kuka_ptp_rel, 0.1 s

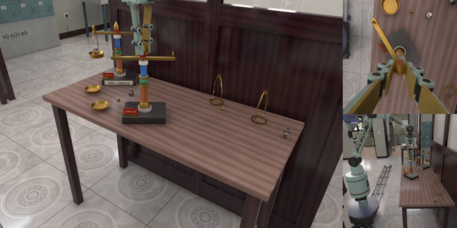R joints 9 26 94 0 59 -88, 777 -115 1065, 0 0 -100, 98 -19 0, 26. Torso joints 11. Base. Camera -106 -638 1365, 79 35 -50, 42 -91 2

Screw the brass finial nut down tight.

PTP_REL {A1 -0.01, A2 0.01, A3 -0.01, A4 -0.03, A5 0.01, A6 8.72}
GRIP(19.0)
